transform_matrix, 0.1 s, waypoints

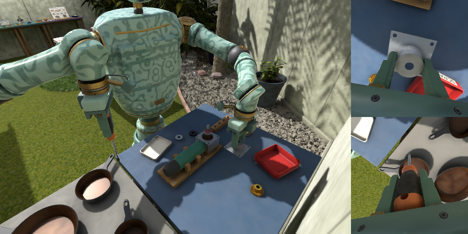R 399 -308 271, -1 -3 -100, 88 -47 1, 30. L 561 88 100, 0 0 -100, -11 99 0, 39. Base. Camera 839 -375 585, -67 45 -58, 59 81 -5
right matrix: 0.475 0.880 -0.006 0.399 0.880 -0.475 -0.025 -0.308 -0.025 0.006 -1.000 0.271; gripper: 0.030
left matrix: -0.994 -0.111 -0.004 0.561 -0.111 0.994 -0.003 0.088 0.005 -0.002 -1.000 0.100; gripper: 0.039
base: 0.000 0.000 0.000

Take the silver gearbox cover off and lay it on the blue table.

right matrix: 0.471 0.882 -0.007 0.399 0.882 -0.471 -0.023 -0.308 -0.023 0.005 -1.000 0.271; gripper: 0.000
left matrix: -0.994 -0.114 0.002 0.561 -0.114 0.994 -0.006 0.088 -0.001 -0.006 -1.000 0.050; gripper: 0.029
base: 0.000 0.000 0.001
